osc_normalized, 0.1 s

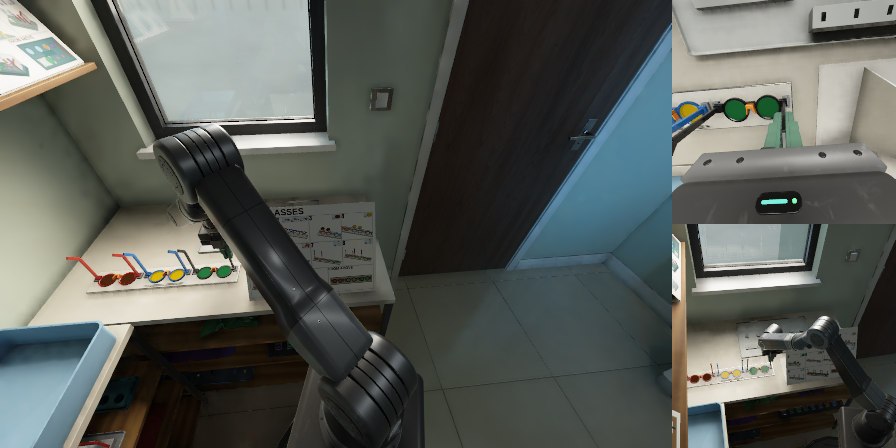R 422 503 92, 0 0 -100, 31 -95 0, 4. Base. Head 12 42. Camera -87 21 780, 72 16 -67, 21 -98 0

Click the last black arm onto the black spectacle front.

[0.000, -0.002, 0.001, 0.000, 0.000, 0.000, 0.65, 0.000, 0.000, 0.000, 0.000, 0.000]
